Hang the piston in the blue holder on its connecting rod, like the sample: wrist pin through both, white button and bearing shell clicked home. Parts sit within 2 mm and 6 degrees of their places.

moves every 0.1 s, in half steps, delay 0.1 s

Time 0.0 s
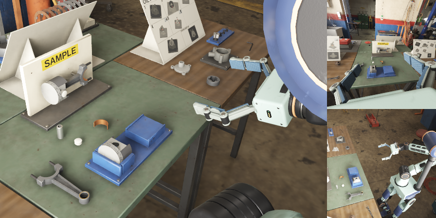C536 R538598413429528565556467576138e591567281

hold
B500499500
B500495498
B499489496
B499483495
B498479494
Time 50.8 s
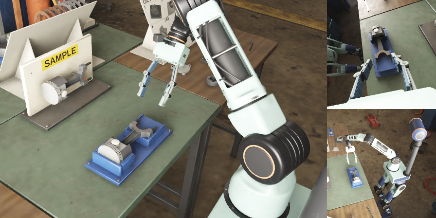C536 R506654484467579449416499554076e523562440

R502484501
hold
hold
hold
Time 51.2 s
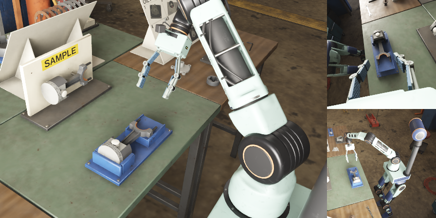C536 R506649484466578447416500554085e525561440

hold
hold
hold
hold
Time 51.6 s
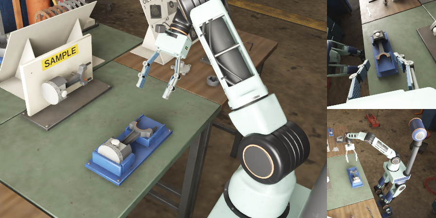C536 R506649484466578447416500554085e525561440

hold
hold
hold
hold
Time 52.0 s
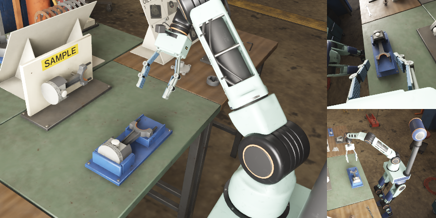C536 R506649484466578447416500554085e525561440

done
